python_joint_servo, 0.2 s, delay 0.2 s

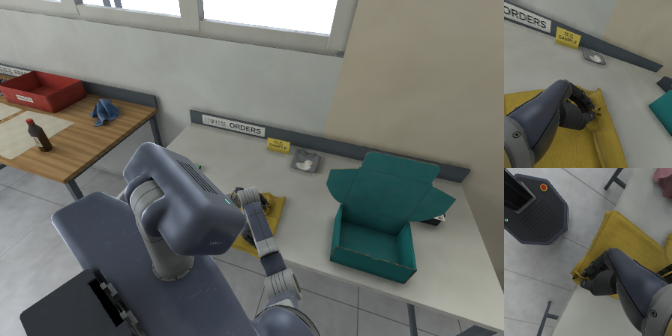R joints -32 50 -33 63 19 -113 -42, 400 79 34, 15 -71 -69, -14 68 -72, 0, tips 15 39 125, 22 52 126, 3 48 126, -12 47 122, -28 49 109. L joints 80 42 -102 95 28 -22 84, 564 197 41, 45 -72 -53, -85 -53 1, 0, tips 15 -41 123, 22 -56 125, 4 -55 125, -13 -50 121, -27 -52 109. Torso joints 546. Base. Camera -56 -237 923, 58 48 -66, 67 -75 4
right.servo_j([-0.555, 0.868, -0.573, 1.098, 0.329, -1.969, -0.739])
right.gripper.move(0.000)
right.move_thumb(0.015, 0.039, 0.125)
right.move_index(0.022, 0.052, 0.126)
right.move_middle(0.003, 0.048, 0.126)
right.move_ring(-0.012, 0.047, 0.122)
right.move_little(-0.028, 0.049, 0.109)
left.servo_j([1.402, 0.738, -1.776, 1.658, 0.492, -0.378, 1.468])
left.gripper.move(0.000)
left.move_thumb(0.015, -0.041, 0.123)
left.move_index(0.022, -0.056, 0.125)
left.move_middle(0.004, -0.055, 0.125)
left.move_ring(-0.013, -0.050, 0.121)
left.move_little(-0.027, -0.052, 0.109)
torso.move(0.546)
base.move(0.000, 0.000, 0.000)

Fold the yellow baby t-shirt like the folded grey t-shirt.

right.servo_j([-0.597, 0.897, -0.577, 1.045, 0.329, -1.969, -0.717])
right.move_thumb(0.016, 0.052, 0.121)
right.move_index(0.021, 0.044, 0.123)
right.move_middle(0.004, 0.044, 0.124)
right.move_little(-0.027, 0.049, 0.109)
left.servo_j([1.431, 0.794, -1.821, 1.656, 0.519, -0.328, 1.497])
left.move_thumb(0.016, -0.046, 0.122)
left.move_index(0.021, -0.052, 0.124)
left.move_middle(0.004, -0.054, 0.124)
